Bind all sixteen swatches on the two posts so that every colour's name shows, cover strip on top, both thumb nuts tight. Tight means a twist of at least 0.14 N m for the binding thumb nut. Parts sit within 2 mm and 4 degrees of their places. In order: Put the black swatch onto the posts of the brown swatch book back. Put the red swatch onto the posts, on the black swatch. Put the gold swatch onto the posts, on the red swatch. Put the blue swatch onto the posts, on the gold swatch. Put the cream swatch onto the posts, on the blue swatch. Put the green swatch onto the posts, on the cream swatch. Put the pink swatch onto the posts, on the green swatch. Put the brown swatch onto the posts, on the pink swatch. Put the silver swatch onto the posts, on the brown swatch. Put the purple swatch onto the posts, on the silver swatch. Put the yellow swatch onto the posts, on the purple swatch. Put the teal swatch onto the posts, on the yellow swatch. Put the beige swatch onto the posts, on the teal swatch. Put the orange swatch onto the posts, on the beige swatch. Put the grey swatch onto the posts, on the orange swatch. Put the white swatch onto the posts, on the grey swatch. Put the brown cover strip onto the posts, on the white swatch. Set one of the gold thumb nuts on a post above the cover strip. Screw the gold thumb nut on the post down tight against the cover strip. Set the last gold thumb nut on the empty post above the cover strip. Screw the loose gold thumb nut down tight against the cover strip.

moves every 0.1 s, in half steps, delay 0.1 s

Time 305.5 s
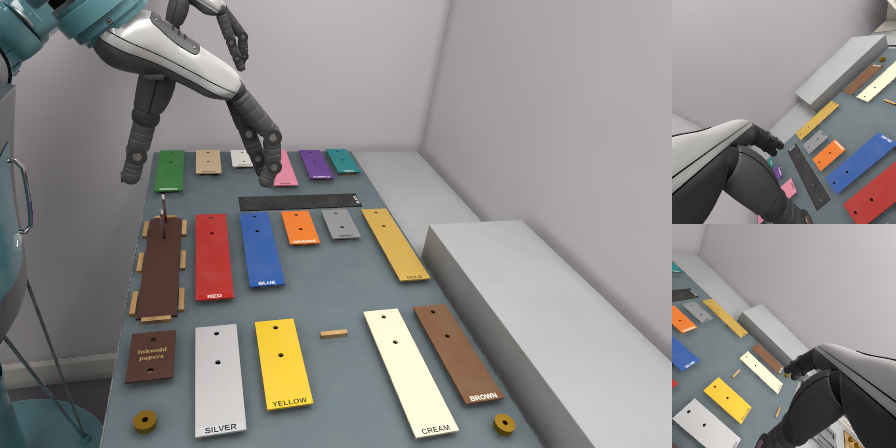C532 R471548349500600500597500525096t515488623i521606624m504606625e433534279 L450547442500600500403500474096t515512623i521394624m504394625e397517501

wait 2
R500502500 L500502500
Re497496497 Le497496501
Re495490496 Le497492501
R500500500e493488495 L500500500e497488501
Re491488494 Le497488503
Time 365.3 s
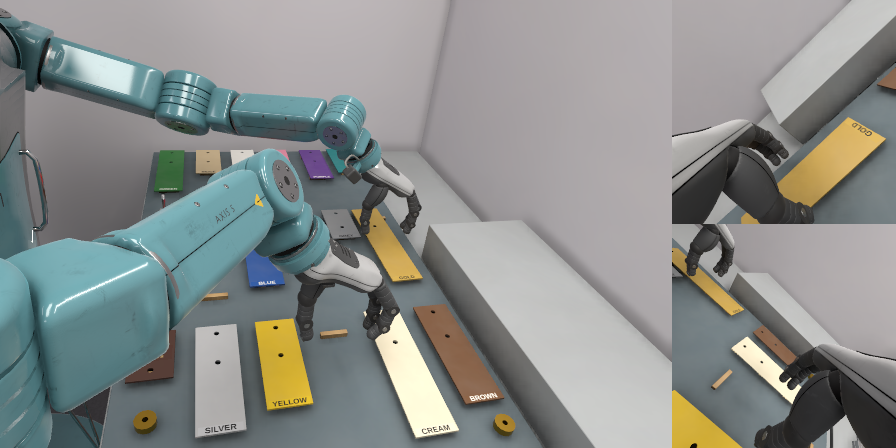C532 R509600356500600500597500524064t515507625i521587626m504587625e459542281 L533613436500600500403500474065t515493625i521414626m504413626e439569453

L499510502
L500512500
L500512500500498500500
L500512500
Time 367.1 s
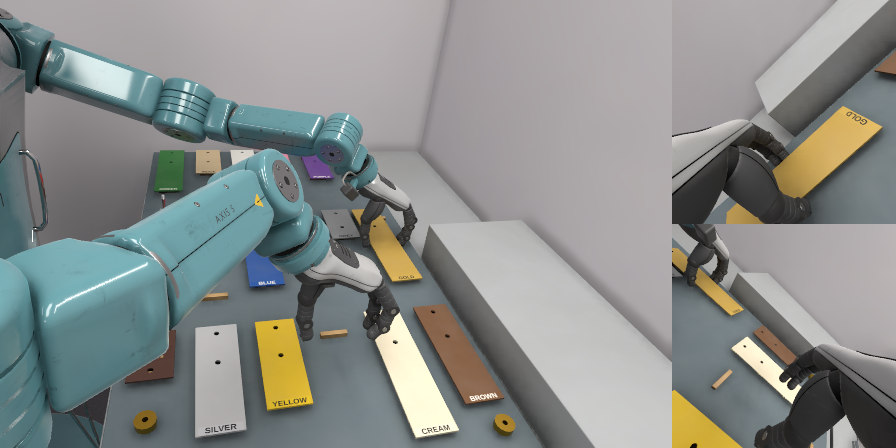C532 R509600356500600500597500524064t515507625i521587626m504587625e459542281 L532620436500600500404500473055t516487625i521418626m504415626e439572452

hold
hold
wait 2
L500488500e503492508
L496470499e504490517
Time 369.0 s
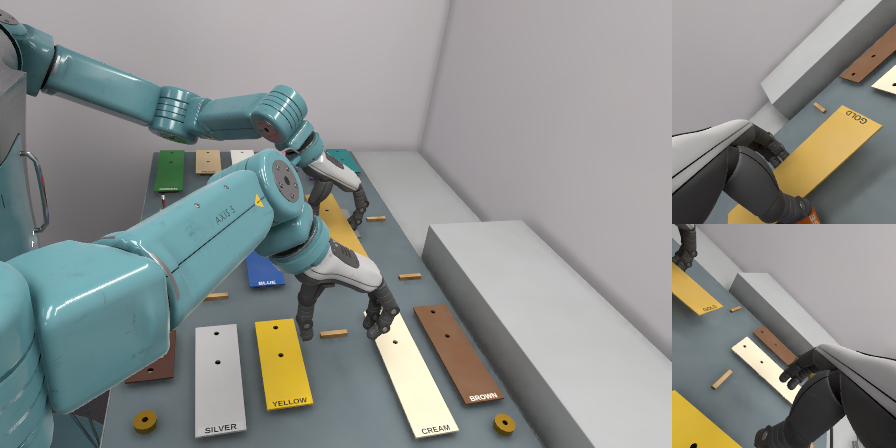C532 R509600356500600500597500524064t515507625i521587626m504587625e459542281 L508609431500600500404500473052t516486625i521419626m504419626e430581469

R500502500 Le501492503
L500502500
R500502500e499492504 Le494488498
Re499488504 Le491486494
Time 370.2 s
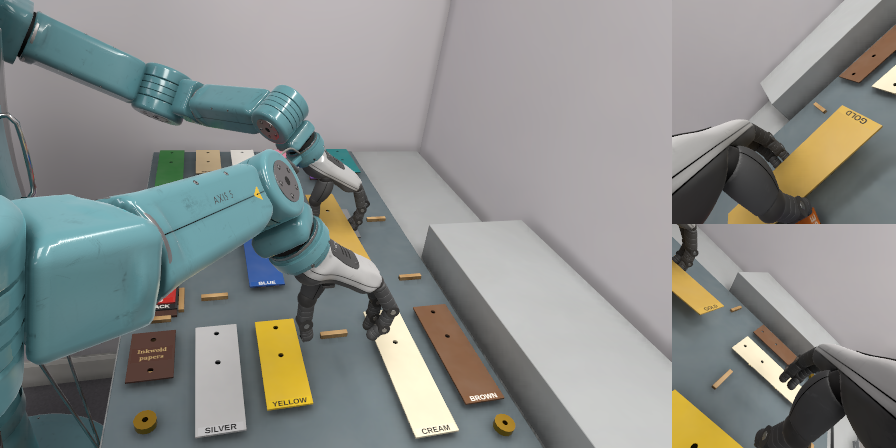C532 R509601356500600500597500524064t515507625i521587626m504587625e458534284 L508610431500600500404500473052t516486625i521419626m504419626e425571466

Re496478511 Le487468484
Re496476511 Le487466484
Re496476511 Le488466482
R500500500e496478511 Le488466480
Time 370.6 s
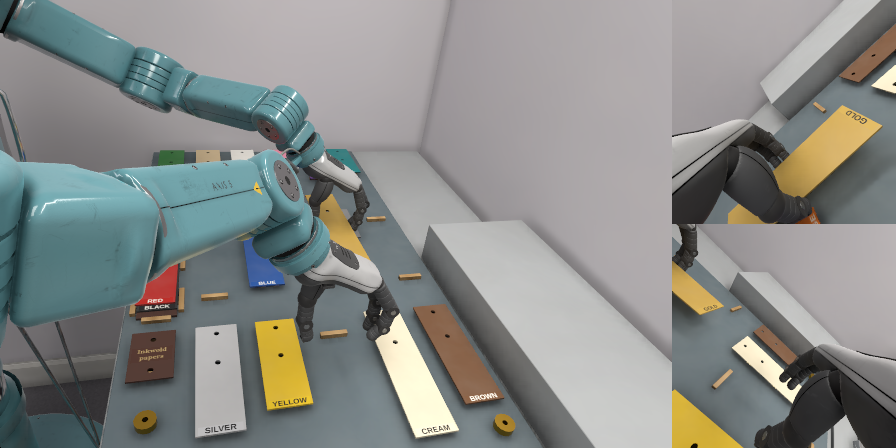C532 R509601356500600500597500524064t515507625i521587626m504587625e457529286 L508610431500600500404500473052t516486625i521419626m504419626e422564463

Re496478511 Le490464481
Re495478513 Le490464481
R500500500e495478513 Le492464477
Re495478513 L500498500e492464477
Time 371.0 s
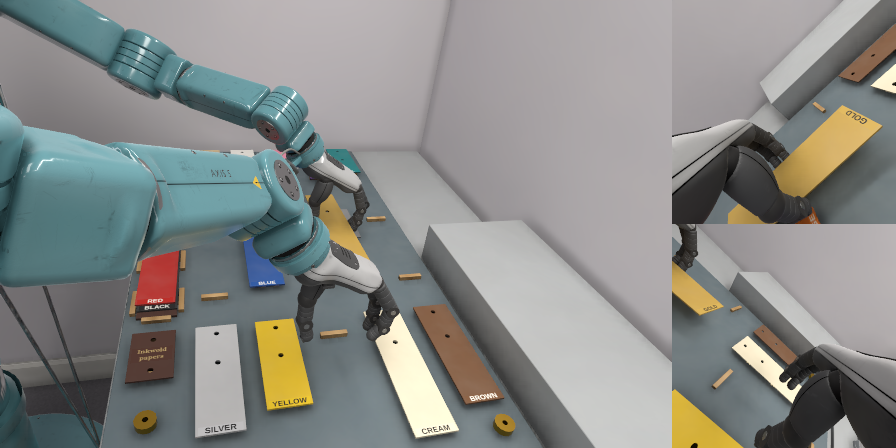C532 R509601356500600500597500524064t515507625i521587626m504587625e456524289 L508610431500600500404500473052t516486625i521419626m504419626e420556459

Re496482511 Le495468481
R500498500e496486509 Le496474483
Re497488507 L500498500e498478484
Re498488506 Le497482486
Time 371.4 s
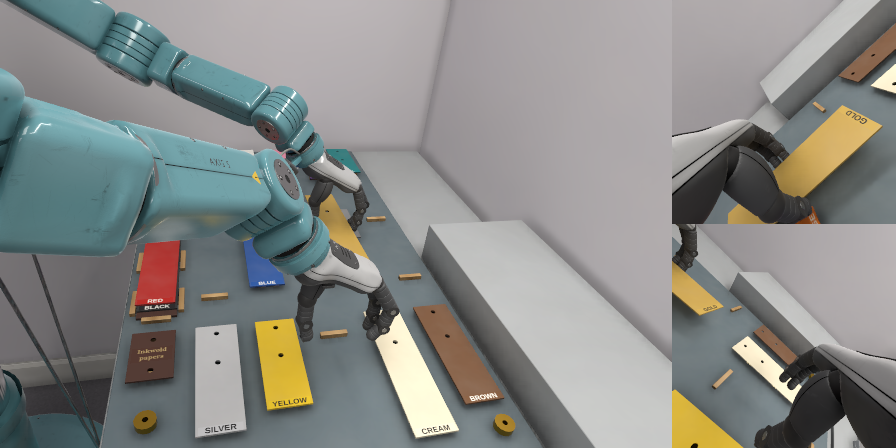C532 R509601356500600500597500524064t515507625i521587626m504587625e455520291 L508610431500600500404500473052t516486625i521419626m504419626e419549454

hold
R500498500e499494504 Le498490493
hold
hold
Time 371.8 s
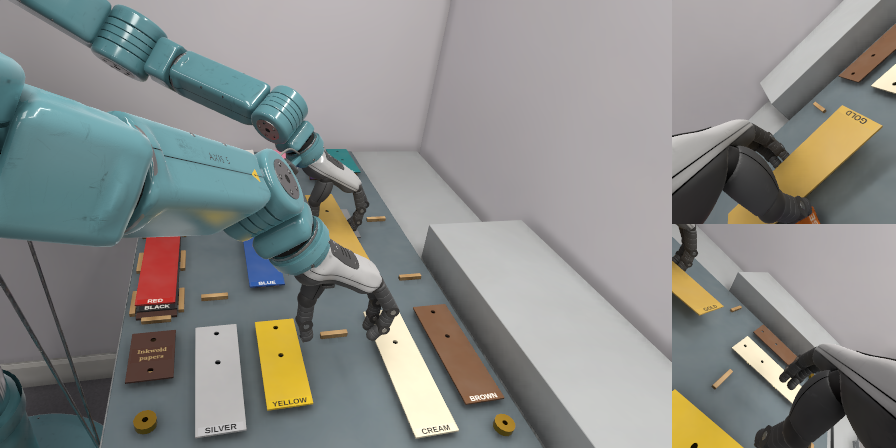C532 R509600356500600500597500524064t515507625i521587626m504587625e454518293 L508610431500600500404500473052t516486625i521419626m504419626e418546452

hold
hold
hold
L484496496
L464492492
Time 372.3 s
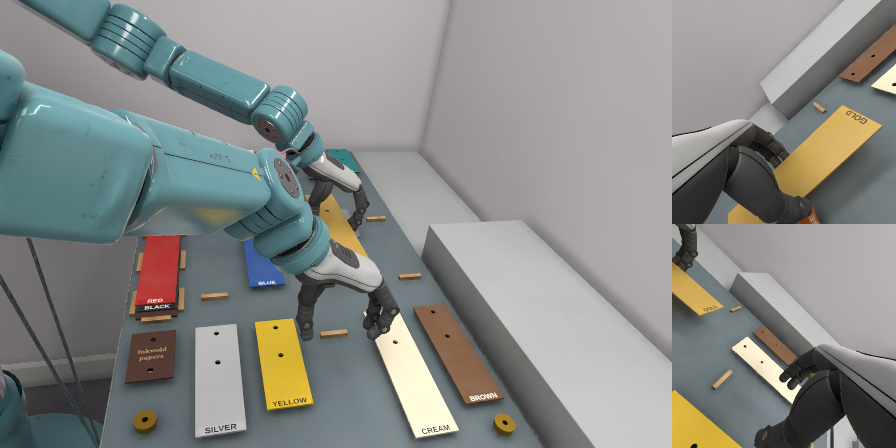C532 R509600356500600500597500524064t515507625i521587626m504587625e454518293 L508610431500600500404500473052t516486625i521419626m504419626e418546452

L444492489
L429490483
L412488478500502500500
L398486475e449526553
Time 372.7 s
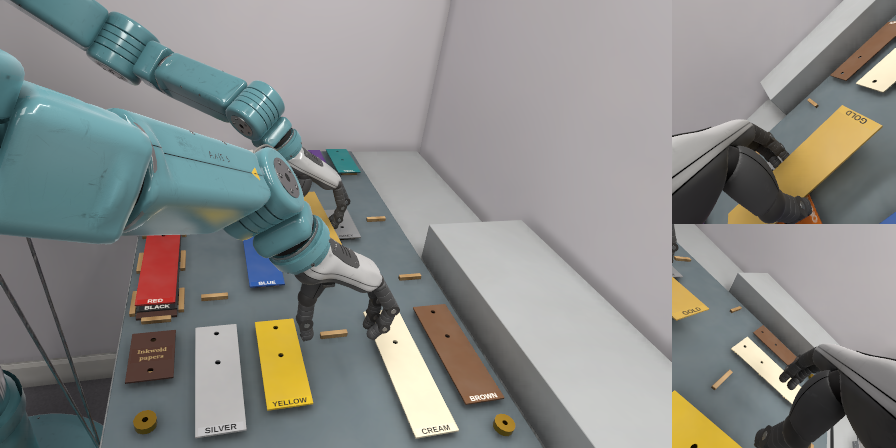C532 R509600356500600500597500524064t515507625i521587626m504587625e454518293 L497608428500600500404500473052t516486625i521419626m504419626e412551461

L392484475e451522547
L390484474e453522537
L391486472e454522529
L391486472499502502500e457520522
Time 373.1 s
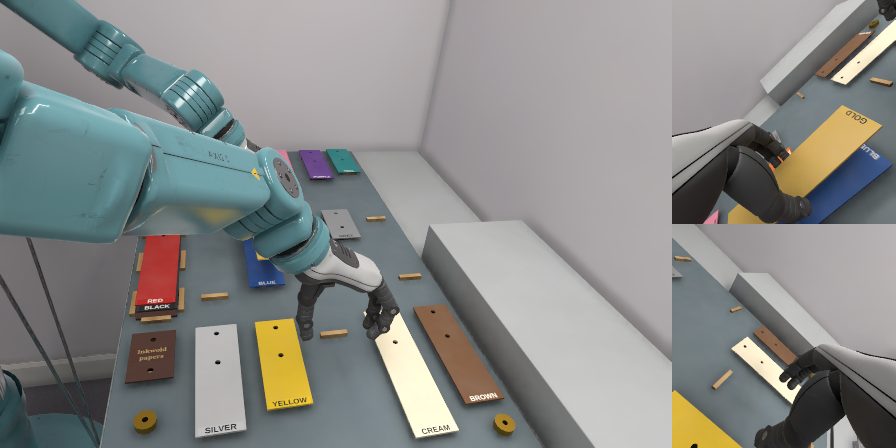C532 R509600356500600500597500524064t515507625i521587626m504587625e454518293 L475604423501600500404501474052t516486625i521419626m504419626e400557471

L390486474e457518517
L394486475e461518511
L406486476
L420490479501502503500
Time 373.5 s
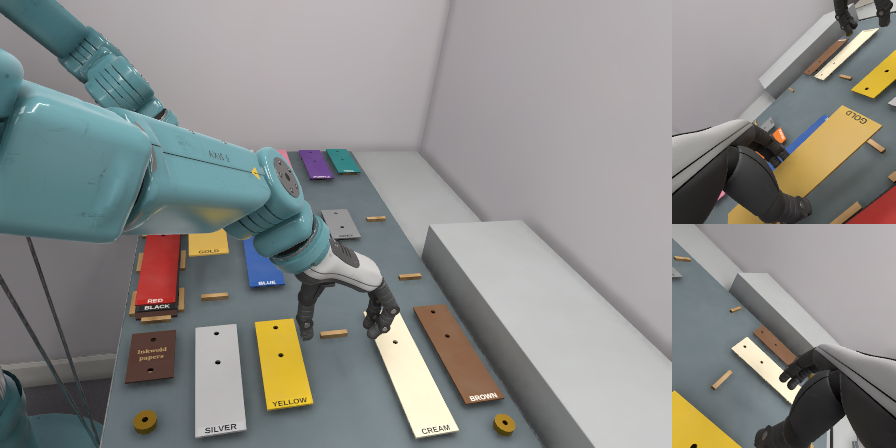C532 R509600356500600500597500524064t515507625i521587626m504587625e454518293 L452601417501600499403501475052t516486625i521419626m504419626e391561475

L439500485
L457510489
L475516492
L489520496
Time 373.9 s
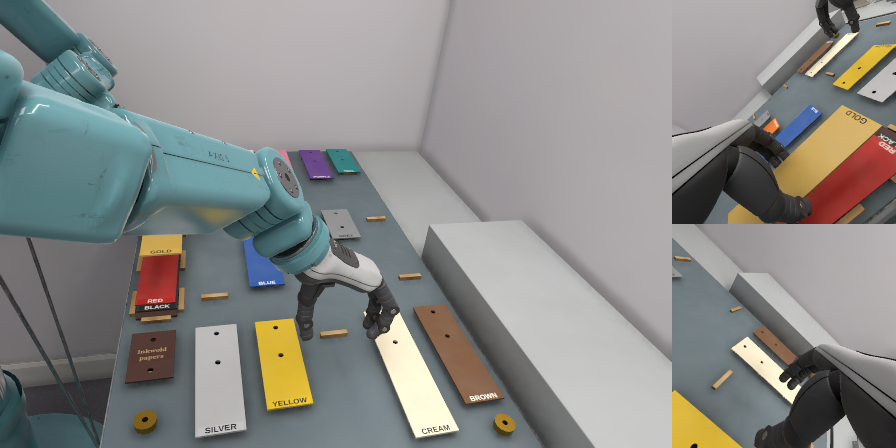C532 R509600356500600500597500524064t515507625i521587626m504587625e454518293 L438601414501600500403500475052t516486625i521419626m504419626e385564475

L496516499
hold
hold
hold
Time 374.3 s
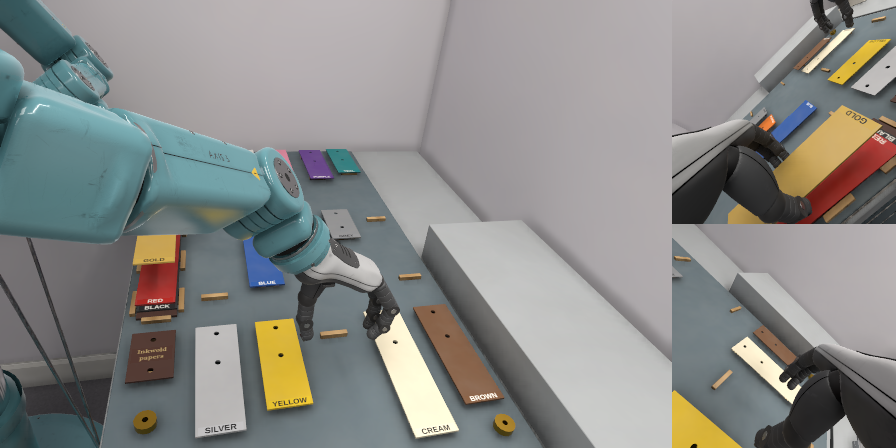C532 R509600356500600500597500524064t515507625i521587626m504587625e454518293 L436604413500600500403500475052t516486625i521419626m504419626e384565475

L500502500502500501500
L501504498504502500500
L501504498
L500504500
L500506500
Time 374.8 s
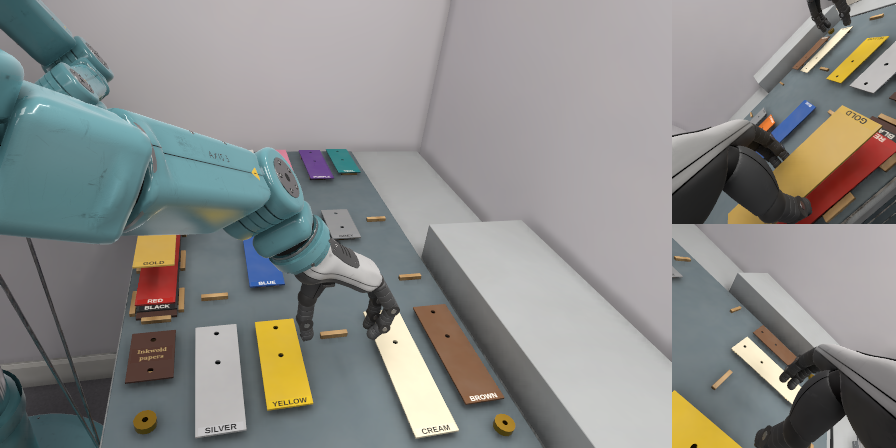C532 R509600356500600500597500524064t515507625i521587626m504587625e454518293 L436604413500600502403501476052t516486625i521419626m504419626e384565474

L500506500
L500504500
L500504500
L500504500
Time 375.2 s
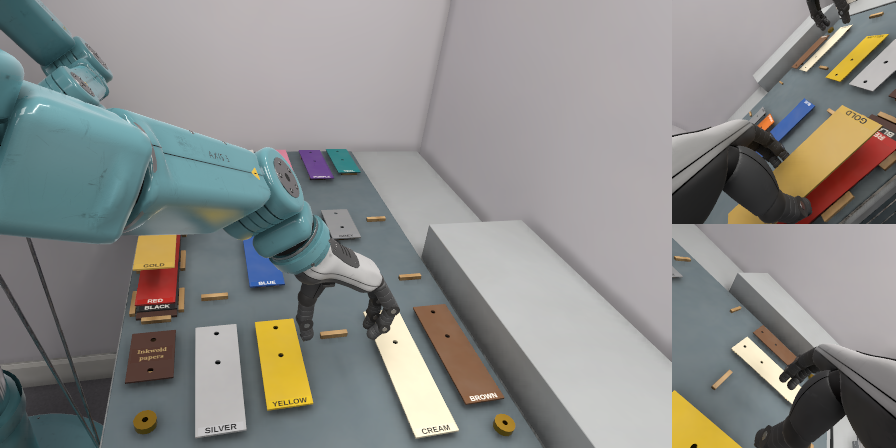C532 R509600356500600500597500524064t515507625i521587626m504587625e454518293 L436606413500600502403501476052t516486625i521419626m504419626e384566474

L500504500
hold
hold
hold
L500506500e506496502
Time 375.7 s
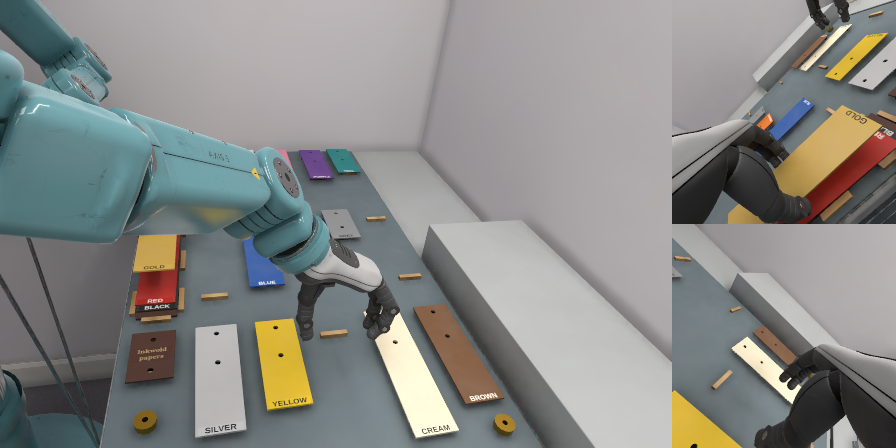C532 R509600356500600500597500524064t515507625i521587626m504587625e454518293 L436606413500600502403501476052t516486625i521419626m504419626e383566474

L500510500
L502512501
L500514500
L500512500
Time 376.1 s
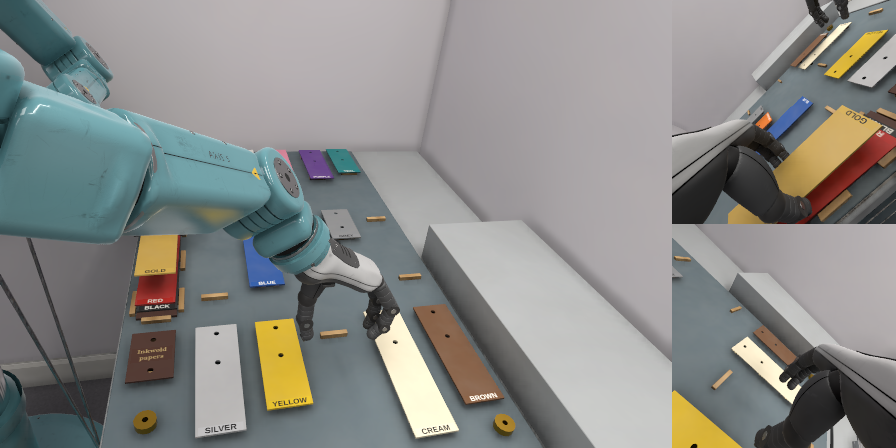C532 R509600356500600500597500524064t515507625i521587626m504587625e454518293 L436609413500600502403501476052t516486625i521419626m504419626e384565474

L500510500
L500508500
hold
hold
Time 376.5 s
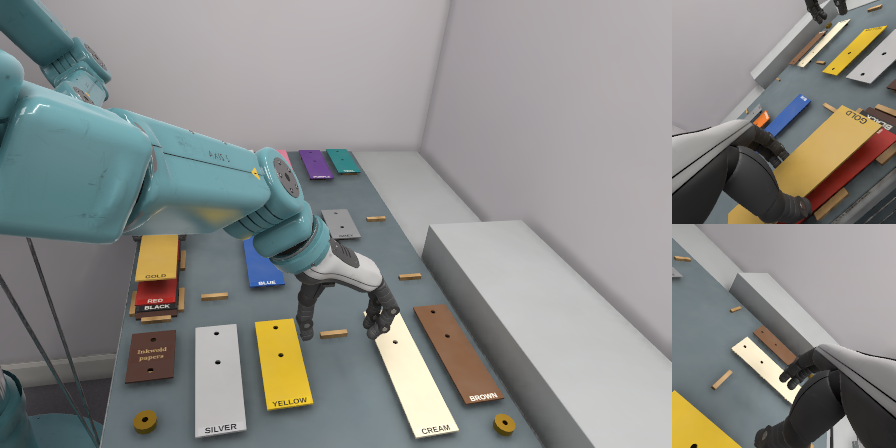C532 R509600356500600500597500524064t515507625i521587626m504587625e454518293 L436611413500600502403501476052t516486625i521419626m504419626e383566474

hold
L500504500
L500510500
L500512500
L500512500
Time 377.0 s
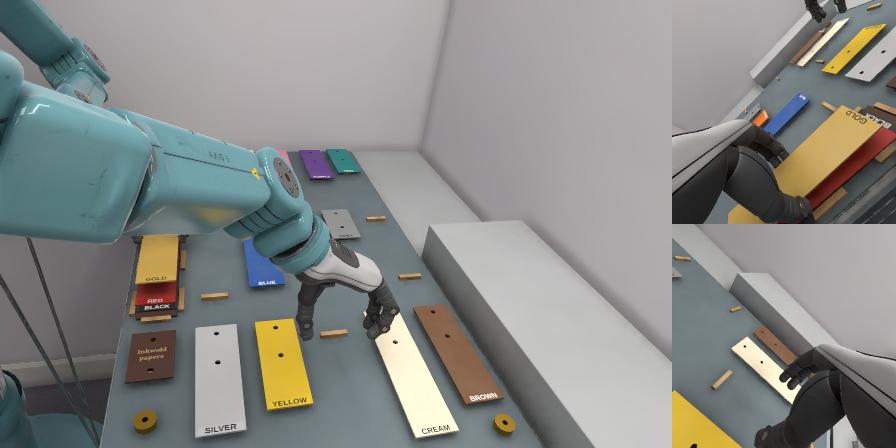C532 R509600356500600500597500524064t515507625i521587626m504587625e454518293 L436612413500600502403501476052t516486625i521419626m504419626e383566474

L500512500
L500512500
hold
hold
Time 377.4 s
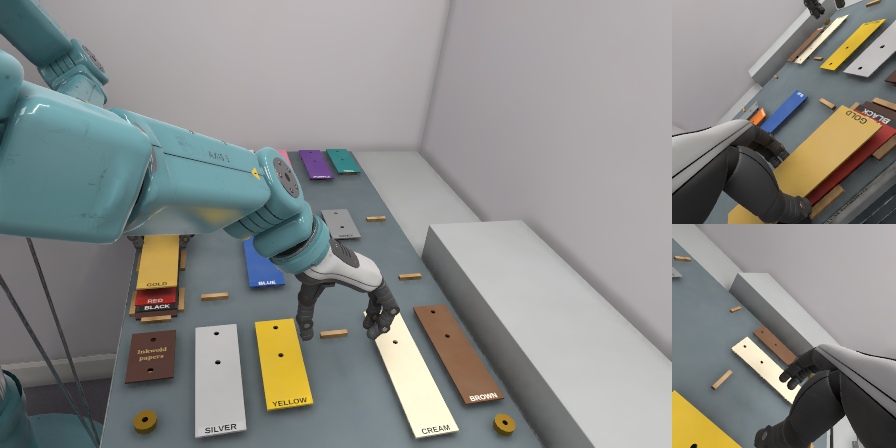C532 R509600356500600500597500524064t515507625i521587626m504587625e454518293 L436614413500600502403501476052t516486625i521419626m504419626e382567474

L500500500
hold
L500502500
L500506500
L500510500
L500512500
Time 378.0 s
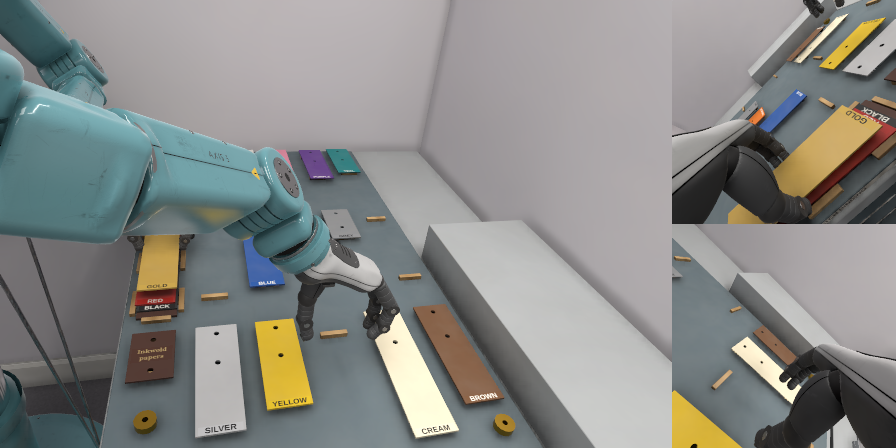C532 R509600356500600500597500524064t515507625i521587626m504587625e454518293 L436615413500600502403501476052t516486625i521419626m504419626e382567474

L500512500
L498512499
L498512499
L500508500
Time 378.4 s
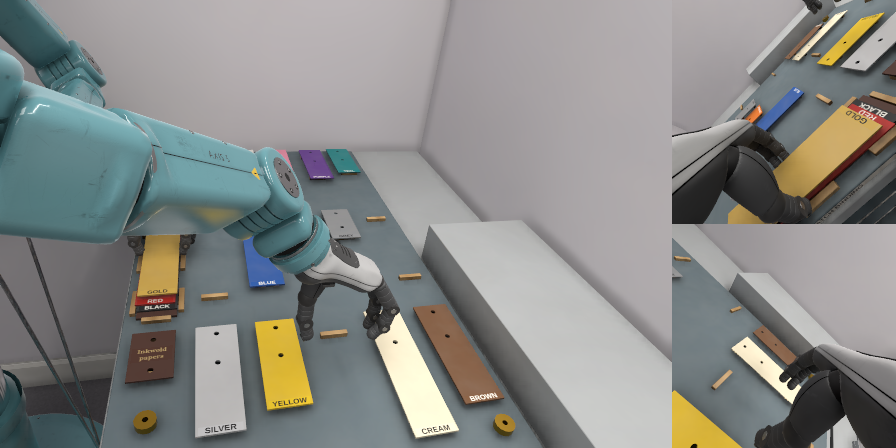C532 R509600356500600500597500524064t515507625i521587626m504587625e454518293 L436618413500600502403501476052t516487625i521419626m504419626e381567473

Li500503500
Lt501495500m500503500
hold
Lt500496500i500502500
Lt500498500i500501500m500501500
Lt500501500i500499500m500499500
Li500498500m500498500
Lt500501500i500497500m500497500
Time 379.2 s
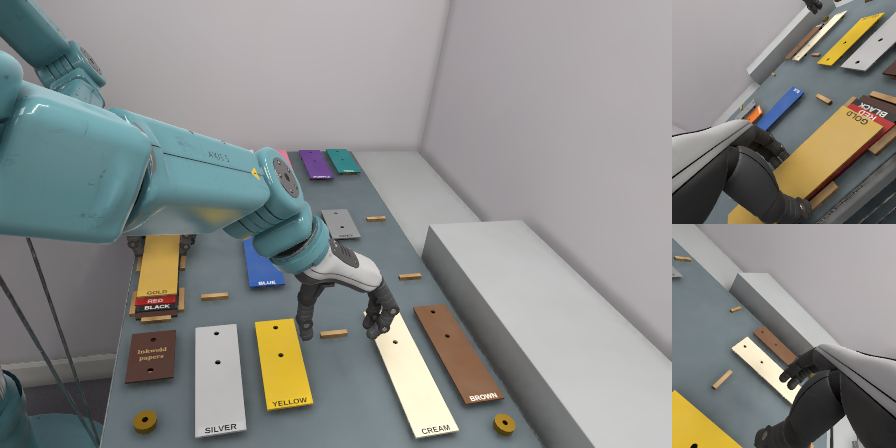C532 R509600356500600500597500524064t515507625i521587626m504587625e454518293 L436618413501600502403501476054t516489625i521419626m504419626e381567473

Lt500502500i500496500m500496500
Lt500505500i500493500m500493500
Lt500506500i500492500
L499502502t499504500m501495500
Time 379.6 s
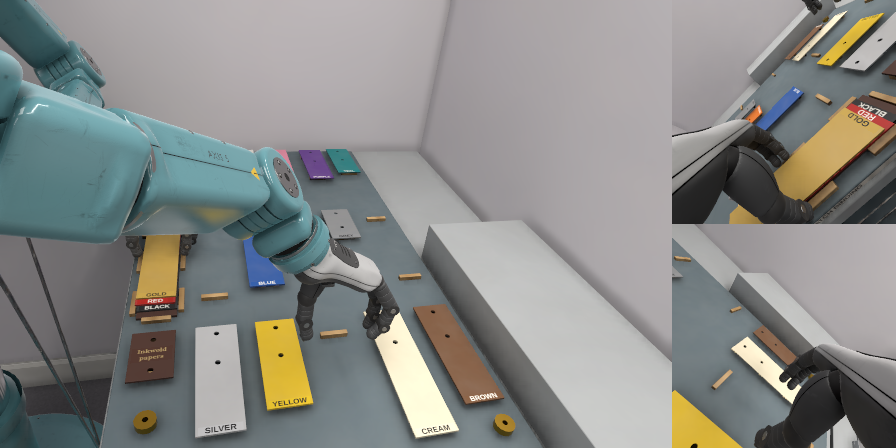C532 R509600356500600500597500524064t515507625i521587626m504587625e454518293 L436618413501600502403501476062t516492625i521414626m504415625e381567473

L499490502t499502499i500500499m501495500
L504474501t499502500i500498500m501500500
L516460504t500497500i500501500m500503500
L531456508t500498500m500502500e529482507
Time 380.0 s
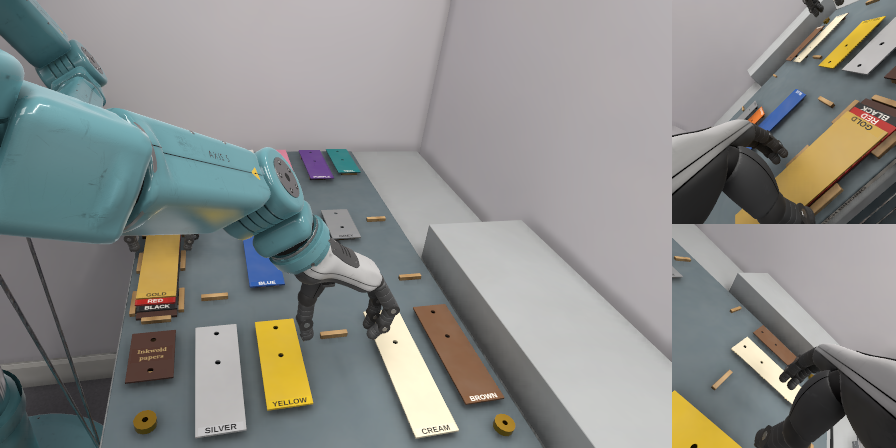C532 R509600356500600500597500524064t515507625i521587626m504587625e454518293 L437615413500600502403501476069t515495625i521411626m505411625e381567474

L556466516m499500500
L579482523t500494500i500505500m500501500
L592490528497500501500t500501500i500501500m499500500
L594492528m500500499
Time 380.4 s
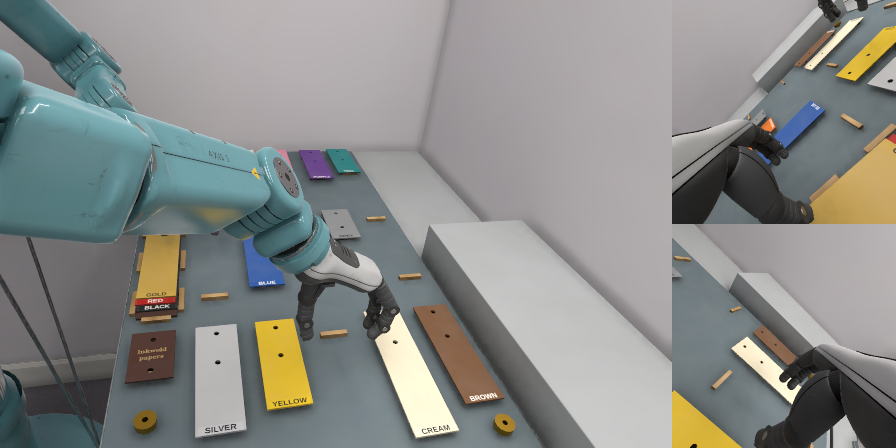C532 R509600356500600500597500524064t515507625i521587626m504587625e454518293 L450609417500600502403500476061t515491625i521415626m504413625e388563474

L590494527498498499500m500499500e541476495
L583496524e540476492
L571500521
L555506517m500501500
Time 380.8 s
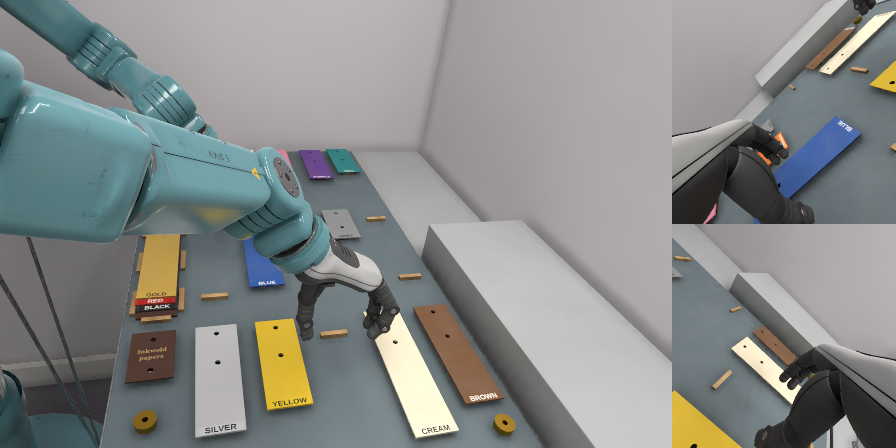C532 R509600356500600500597500524064t515507625i521587626m504587625e454518293 L469608423499600501403500475065t515493625i521414626m504412625e397558473

L535512509
L516518504
L504514501
hold
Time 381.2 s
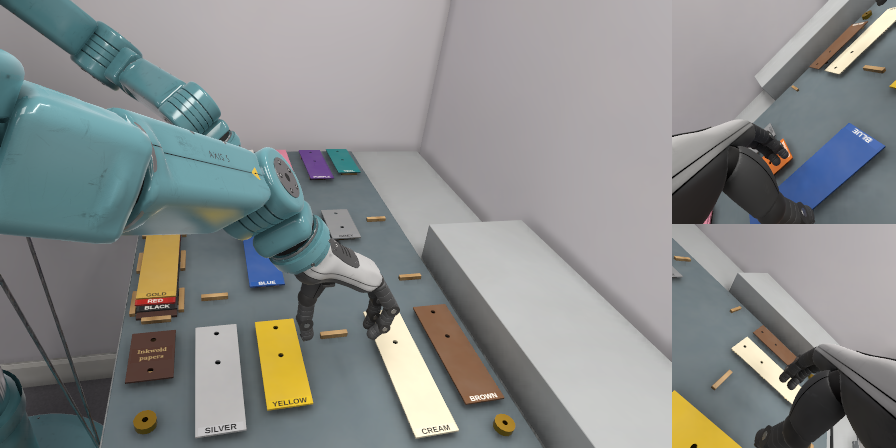C532 R509600356500600500597500524064t515507625i521587626m504587625e454518293 L475611425500600500403500476065t515494625i521414626m504413625e400557471

L500500500
hold
L500502500
L500512500
L500524500
L500530500
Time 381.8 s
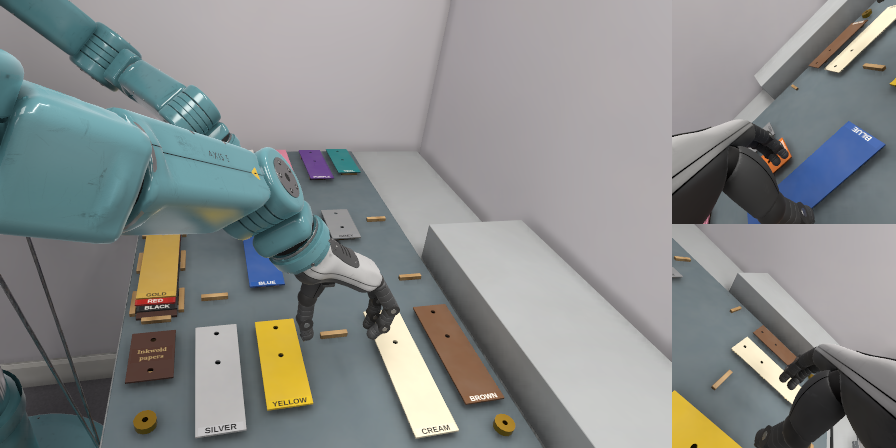C532 R509600356500600500597500524064t515507625i521587626m504587625e454518293 L475612425500600500403500475065t515494625i521414626m504413625e400558470

L498532499
L498528499
L500522500
L500512500
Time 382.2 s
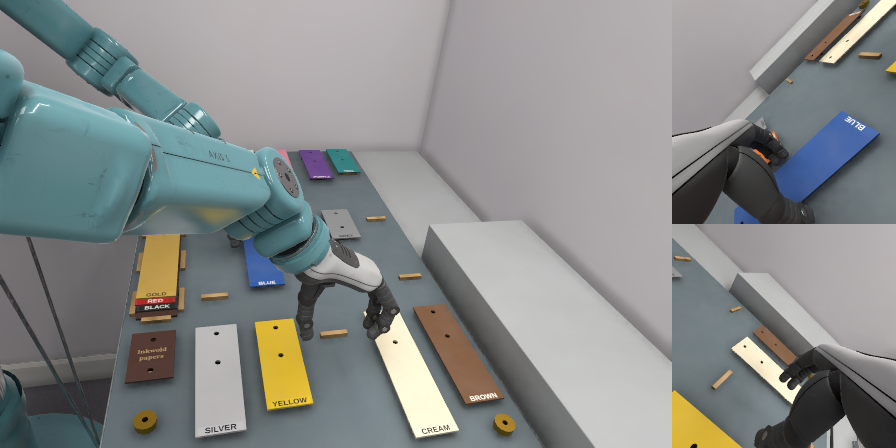C532 R509600356500600500597500524064t515507625i521587626m504587625e454518293 L475618425500600500403500475065t515494625i521414626m504413625e398560469

hold
hold
Lt501492500i500506500m500504500
hold
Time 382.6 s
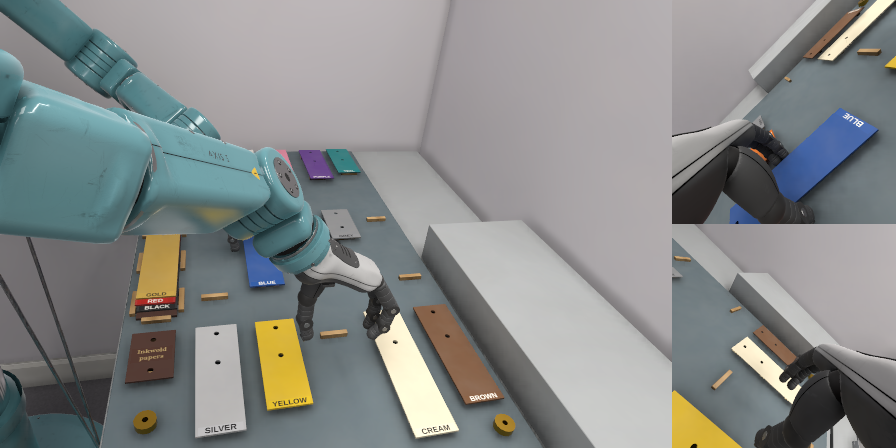C532 R509600356500600500597500524064t515507625i521587626m504587625e454518293 L475620424500600500403500475065t515493625i521414626m504413625e398560468

Lt501493500i500506500m500505500
Lt501495500i500505500m500505500
Lt501495500i501506500m500505500
Li501505500m500505500
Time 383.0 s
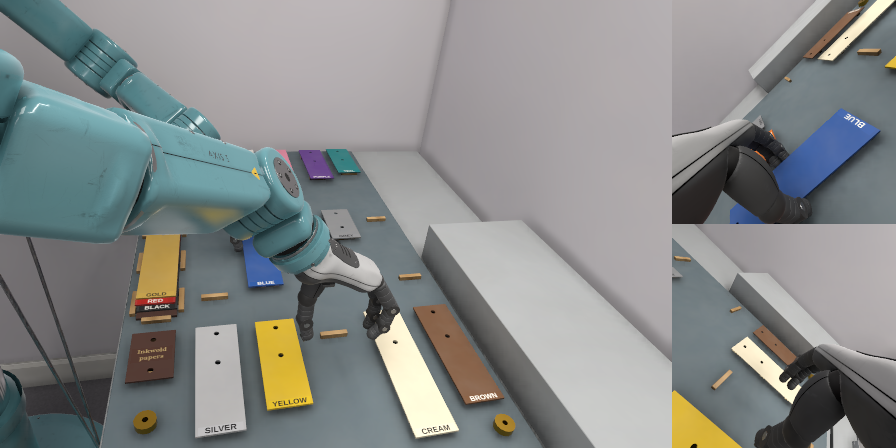C532 R509600356500600500597500524064t515507625i521587626m504587625e454518293 L475620425500600500403500475053t516487625i521419626m504419625e398560468

Lt500494500
Lm500505499
Lm500505499
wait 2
L500484500
L496466499e506488513
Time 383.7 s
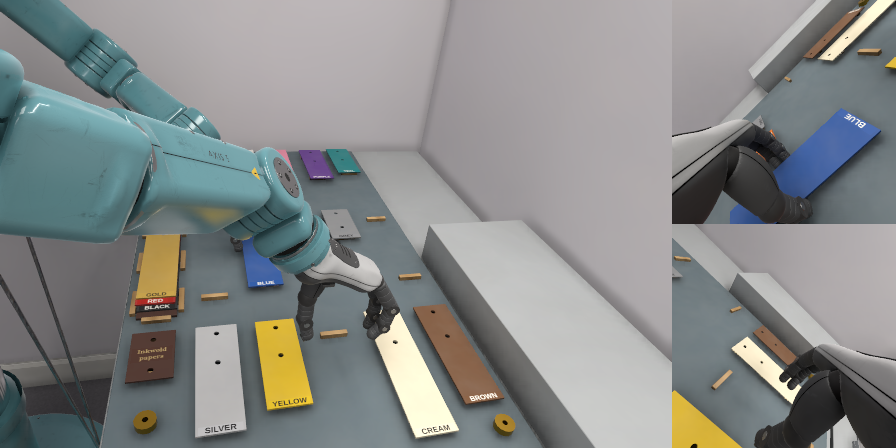C532 R509600356500600500597500524064t515507625i521587626m504587625e454518293 L475620424500600500403500475052t516488625i522420626m504421625e398560468

L484450496e503486520
L464444492
L435452485
L410464478
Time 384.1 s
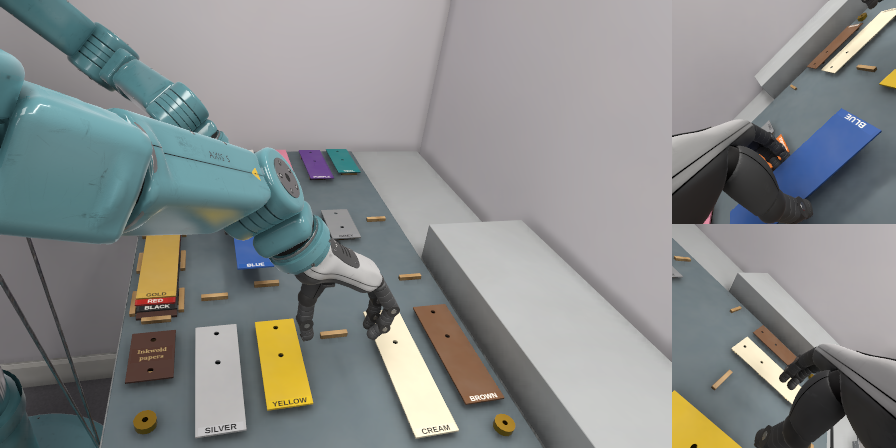C532 R509600356500600500597500524064t515507625i521587626m504587625e454518293 L470609423500600500403500476052t516488625i522421626m504421625e398558472

L398472475e464512520
L398474475e466512515
L408478477e471512508
L422482480
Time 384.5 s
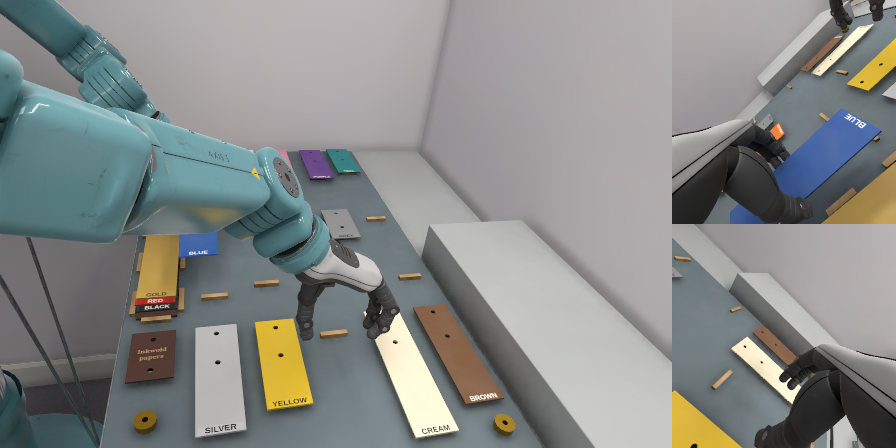C532 R509600356500600500597500524064t515507625i521587626m504587625e454518293 L449602418501600500403501476052t516488625i522421626m504421625e390561476

L439492485
L457504489
L476514495
L488520497
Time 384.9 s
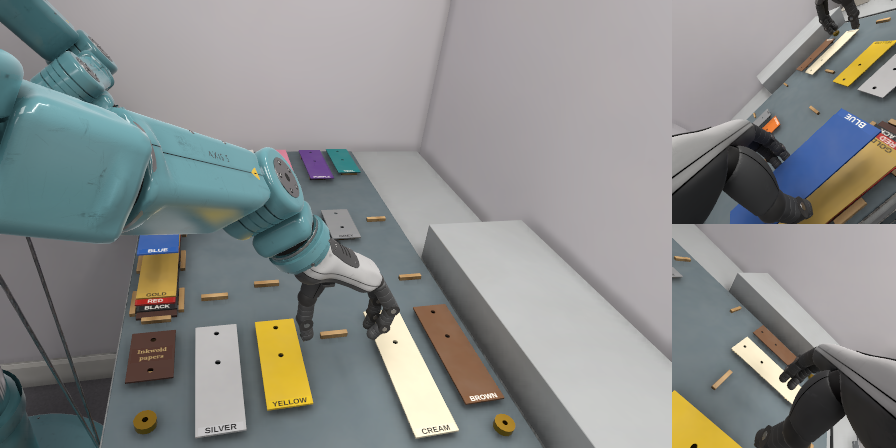C532 R509600356500600500597500524064t515507625i521587626m504587625e454518293 L437602415500600500403500476052t516488625i522421626m504421625e385563477

L496514499
hold
hold
L501502498
L501504498499502502500
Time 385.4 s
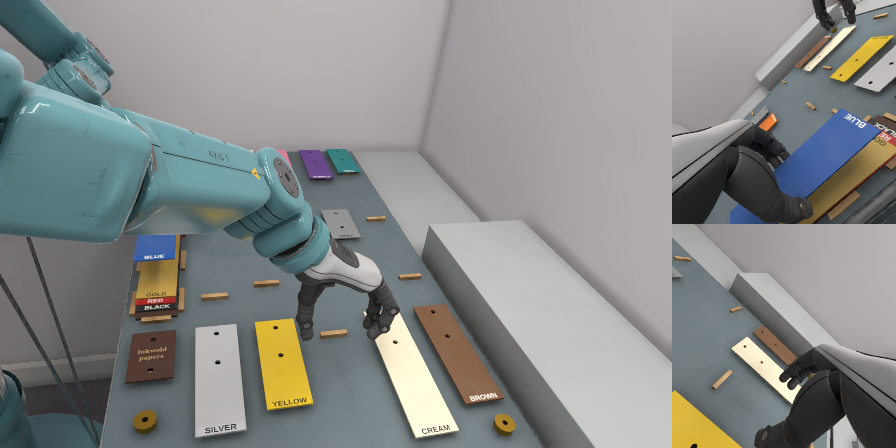C532 R509600356500600500597500524064t515507625i521587626m504587625e454518293 L436604415500600500403500475052t516488625i522421626m504421625e384564476

L500506500
L501506503
L500506500
L500504500
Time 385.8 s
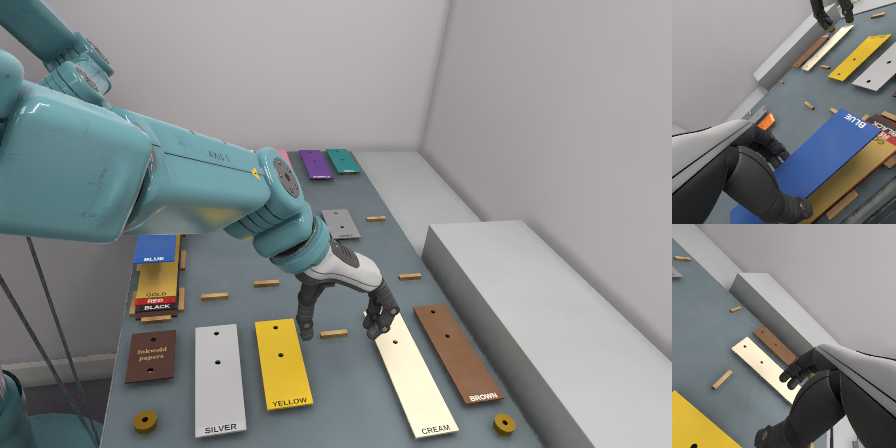C532 R509600356500600500597500524064t515507625i521587626m504587625e454518293 L436605415499600500403499476052t516488625i522421626m504421625e384564476

L500504500
L500506500
hold
L500504500
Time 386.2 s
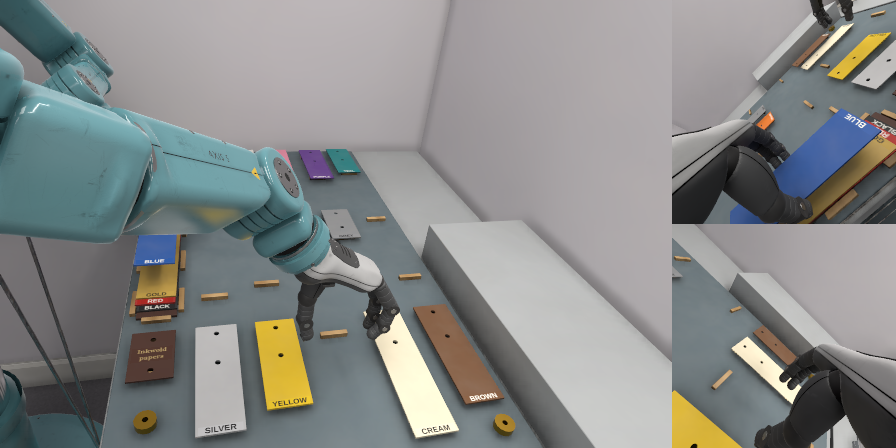C532 R509600356500600500597500524064t515507625i521587626m504587625e454518293 L436606415499600500403499476052t516488625i522421626m504421625e383564476

L500502500
hold
hold
L500504500
L500510500
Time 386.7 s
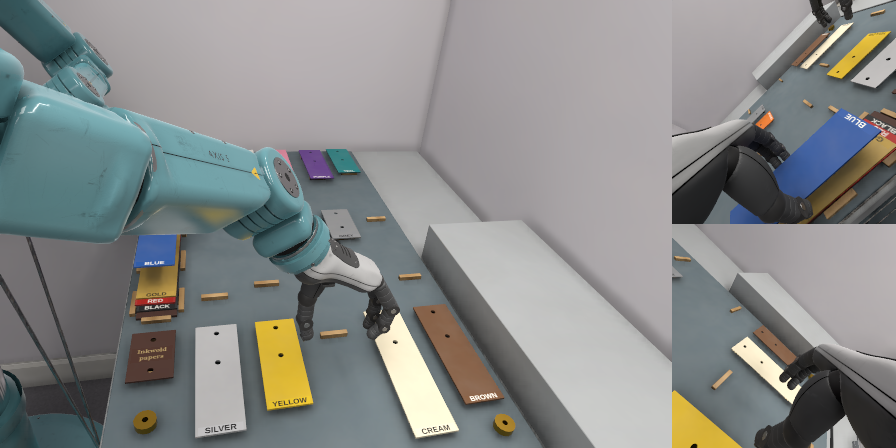C532 R509600356500600500597500524064t515507625i521587626m504587625e454518293 L436607415499600500403499476052t516488625i522421626m504421625e383564476

L500512500
L500512500
L500512500
L500510500
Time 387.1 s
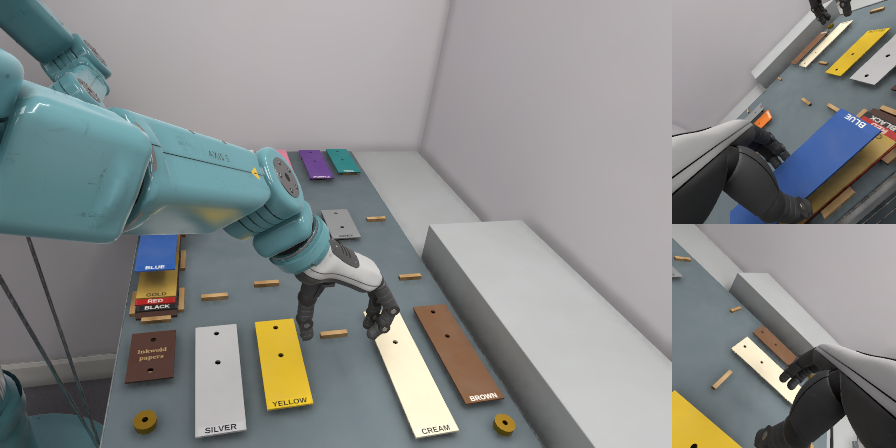C532 R509600356500600500597500524064t515507625i521587626m504587625e454518293 L436609415499600500403499476052t516488625i522421626m504421625e382565476

L500506500
hold
hold
hold
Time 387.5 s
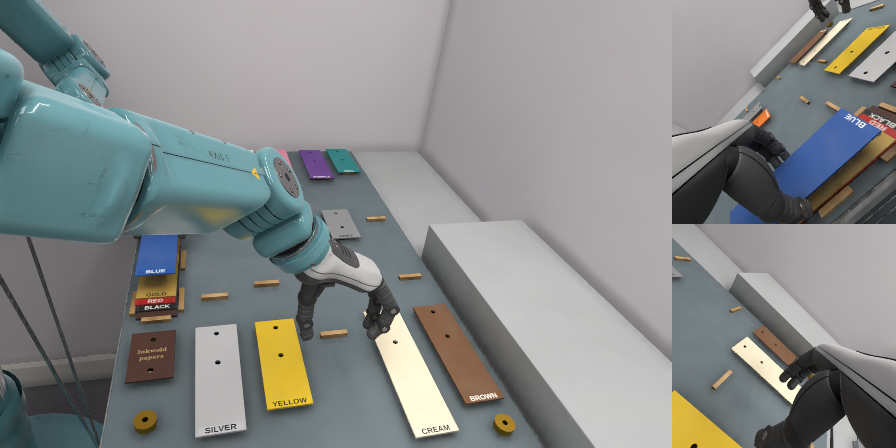C532 R509600356500600500597500524064t515507625i521587626m504587625e454518293 L436610415499600500403499476052t516488625i522421626m504421625e382565476

L500504500
L500510500
L500512500
L500512500e502500501
L500512500e502498501
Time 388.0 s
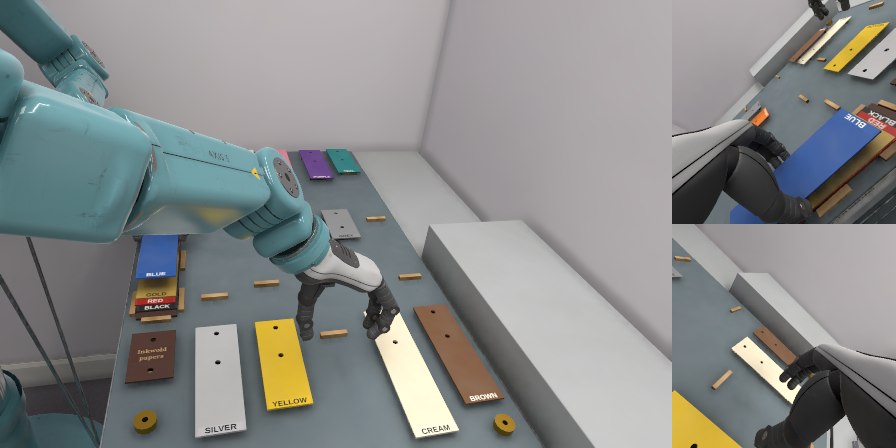C532 R509600356500600500597500524064t515507625i521587626m504587625e454518293 L436612415499600500403499476052t516488625i522421626m504421625e381565476

L500510500
L500506500
hold
hold
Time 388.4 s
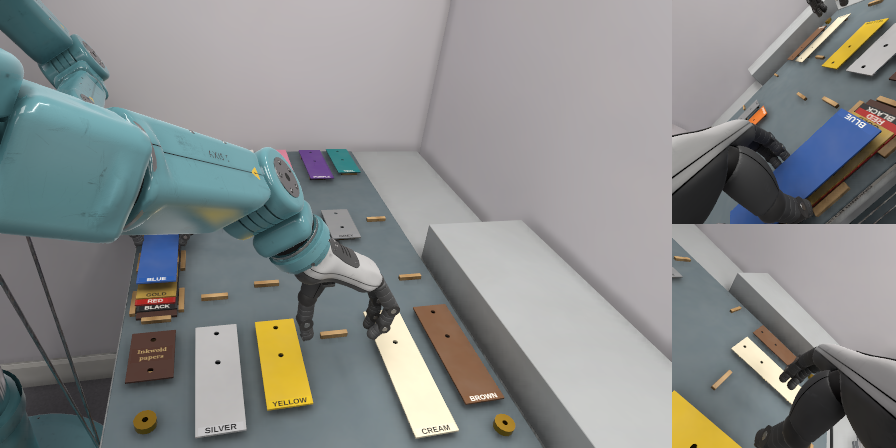C532 R509600356500600500597500524064t515507625i521587626m504587625e454518293 L436614415499600500403499476052t516488625i522421626m504421625e382565476

hold
L500506500
L500510500
L500512500
L500512500
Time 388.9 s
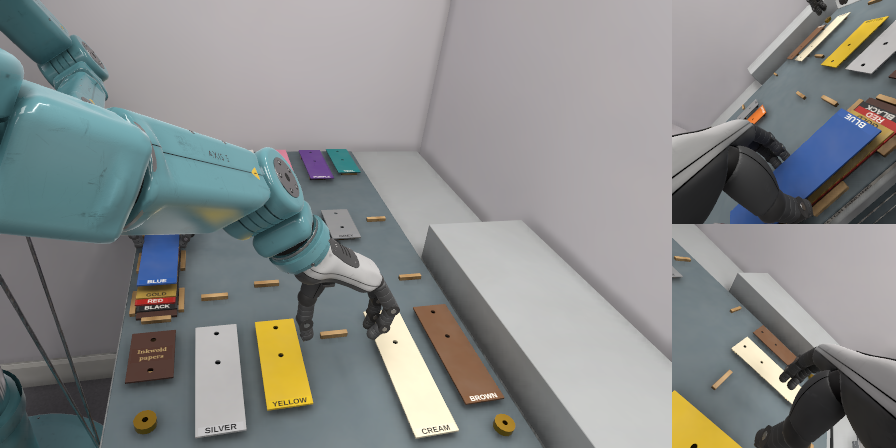C532 R509600356500600500597500524064t515507625i521587626m504587625e454518293 L436615415499600500403499476052t516488625i522421626m504421625e381566476

L500512500
L500510500
L500506500
hold
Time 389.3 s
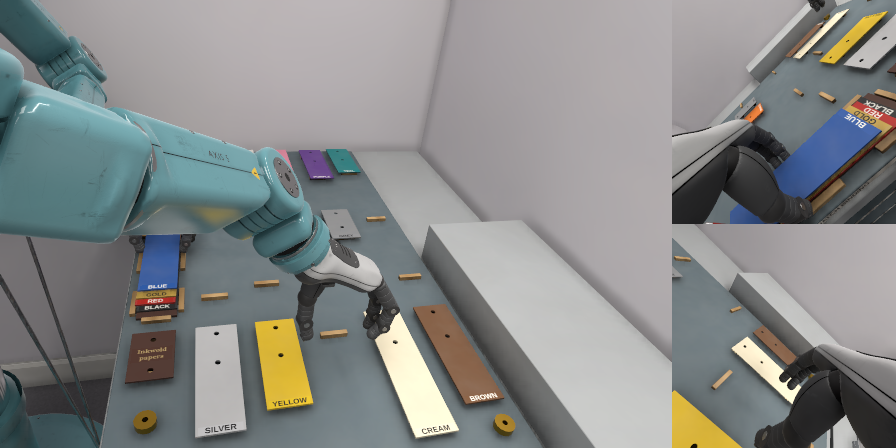C532 R509600356500600500597500524064t515507625i521587626m504587625e454518293 L436618415499600500403499476052t516488625i522421626m504421625e381566475

hold
Lt500497500i500502500m500501500
Lt500499500i500500501m500501500
Lt500501500i500499500m500499500
Lt500502500i500498500m500498500
Lt500502500i500497500m500497500
